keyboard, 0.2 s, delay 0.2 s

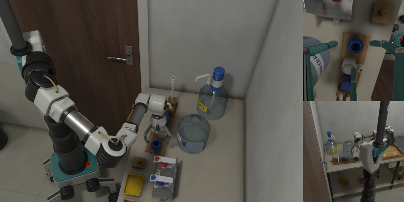R 25 1428 924, 0 100 0, -82 0 57, 97, tips 0 -55 200, 48 28 200, -48 27 200. Base. Camera 1531, 0 77 64, 100 1 0

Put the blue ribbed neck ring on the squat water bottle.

> a2 f21 j1 x15 thumb 0 4 0 index -3 -1 0 middle 3 -2 0
